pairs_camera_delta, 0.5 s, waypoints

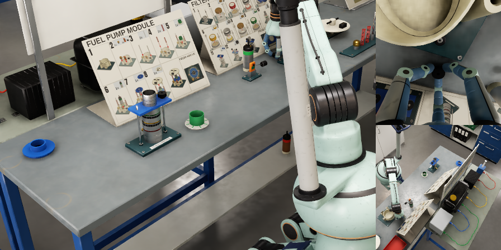R 359 -290 2189, 4 86 52, -85 30 -43, 21, tips 0 -18 146, 16 9 146, -17 10 146. Base. Camera 910, -5 -86 -51

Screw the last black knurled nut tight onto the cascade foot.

position x=-5 y=-59 z=-38 rotation rx=+0.1 ry=+0.4 rz=+0.3 grip=-15 thumb thumb_x=+0 thumb_y=+9 thumb_z=-4 index index_x=-12 index_y=-6 index_z=-6 middle middle_x=+12 middle_y=-7 middle_z=-6 | base forward=+0 left=+0 turn_left=+0.0
